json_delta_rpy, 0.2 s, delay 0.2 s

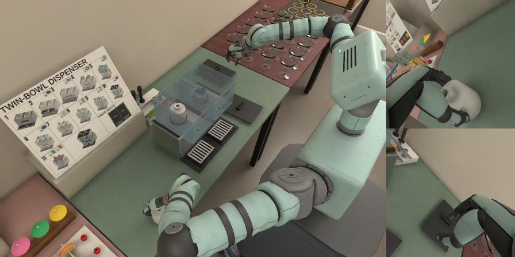R 601 -320 983, 0 0 -100, 100 4 0, 19, tips 13 18 104, 12 61 105, 6 37 62. L 397 404 848, 0 0 -100, -68 -74 0, 56, tips 13 -4 104, 20 -73 106, 6 -73 105. Base. Camera 65 618 1807, 40 -48 -78, -76 -64 1

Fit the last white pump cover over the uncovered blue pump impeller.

{"left": {"position": {"x": 0.2, "y": -0.4, "z": 1.4}, "grip": 0.48}}
